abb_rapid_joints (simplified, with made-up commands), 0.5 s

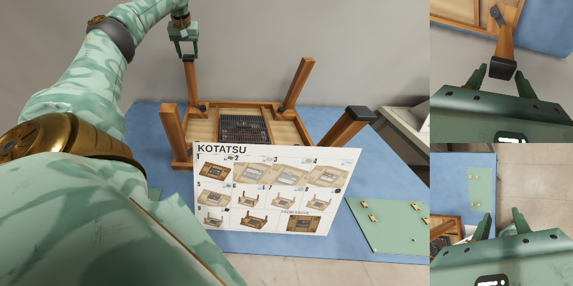R joints 122 62 -83 92 138 -129 107, 551 -391 356, 20 -4 -98, -49 -87 -6, 45. L joints 121 64 -95 47 113 -106 -119, 564 668 308, 21 22 -95, -72 70 0, 62. Torso joints 216. Base. Head 48 50. Camera 173 58 544, 43 48 -77, 74 -67 0
T_ROB_R: MoveAbsJ [121.5,61.7,-83.4,92.3,137.6,-129.3,106.6], v10, fine, tool0;
T_ROB_R: g_MoveTo 45.4;
T_ROB_L: MoveAbsJ [121.5,64.3,-94.6,47.3,113.2,-106.1,-118.8], v10, fine, tool0;
T_ROB_L: g_MoveTo 62.0;
Set_torso [216.0];
Set_base [0.0,0.0,0.0];
Set_head [47.9,49.9];

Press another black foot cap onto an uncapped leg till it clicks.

T_ROB_R: MoveAbsJ [121.0,61.7,-83.3,92.3,137.1,-128.8,106.3], v10, fine, tool0;
T_ROB_L: MoveAbsJ [125.9,61.1,-95.0,42.2,114.4,-110.8,-119.3], v100, fine, tool0;
Set_torso [218.2];
Set_base [0.0,-0.1,0.0];
